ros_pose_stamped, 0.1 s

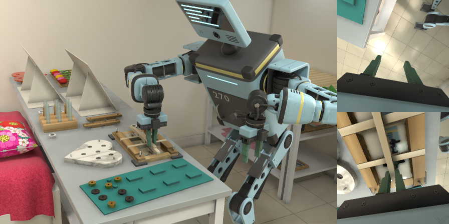R 537 -42 49, 0 -1 -100, -97 26 0, 13. L 385 335 87, 0 0 -100, -100 1 0, 62. Base. Camera 1507 1114 727, -63 -69 -34, -75 67 3
right_pose: {position: {x: 0.5373, y: -0.0419, z: 0.0489}, orientation: {x: 0.608, y: -0.794, z: 0.004, w: 0.006}}
right_gripper: {position: 0.0128}
left_pose: {position: {x: 0.3853, y: 0.3349, z: 0.0869}, orientation: {x: 0.705, y: -0.709, z: 0.001, w: 0.001}}
left_gripper: {position: 0.0618}
base: {forward: 0.0000, left: 0.0000, turn_left: 0.000}

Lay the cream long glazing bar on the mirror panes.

right_pose: {position: {x: 0.5374, y: -0.0419, z: 0.0434}, orientation: {x: 0.608, y: -0.794, z: 0.005, w: 0.006}}
right_gripper: {position: 0.0000}
left_pose: {position: {x: 0.3853, y: 0.3348, z: 0.0870}, orientation: {x: 0.705, y: -0.709, z: 0.001, w: 0.001}}
left_gripper: {position: 0.0613}
base: {forward: 0.0001, left: -0.0001, turn_left: 0.000}
